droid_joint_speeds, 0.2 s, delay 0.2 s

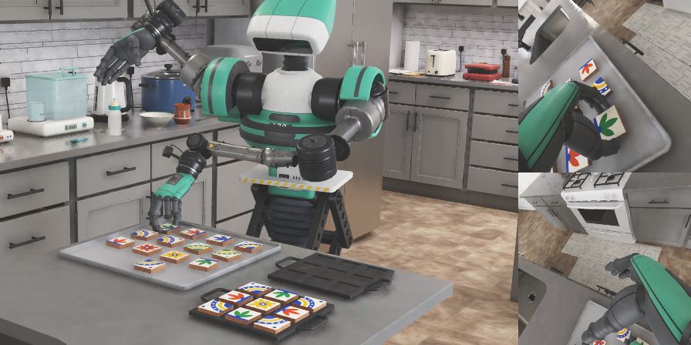R joints 21 122 20 129 -88 83 -24, 415 -318 420, 77 23 -59, 4 -95 -31, 96, tips 15 -12 123, 21 106 124, 4 106 125, -13 107 122, -28 104 102. L joints 71 -4 -93 93 31 -86 83, 372 -203 22, 1 0 -100, -96 28 -1, 48, tips 15 -15 125, 24 -78 126, 6 -78 126, -10 -40 66, -22 -39 59. Torso joints 324. Base. Camera 2230 836 632, -90 -38 -21, -39 92 3

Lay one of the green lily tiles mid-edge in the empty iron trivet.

[0.00, 0.00, 0.00, 0.00, 0.00, 0.00, 0.00, 0.00, 0.000, 0.000, 0.000, 0.000, 0.000, 0.000, 0.000, 0.000, 0.000, 0.000, 0.000, 0.000, 0.000, 0.000, 0.000, 0.06, 0.03, 0.09, 0.08, 0.07, -0.07, -0.06, 0.67, -0.001, -0.007, 0.001, -0.003, 0.010, 0.001, 0.000, 0.013, 0.002, 0.000, 0.000, -0.009, 0.003, 0.000, -0.006, 0.000, 0.000, 0.000, 0.00]
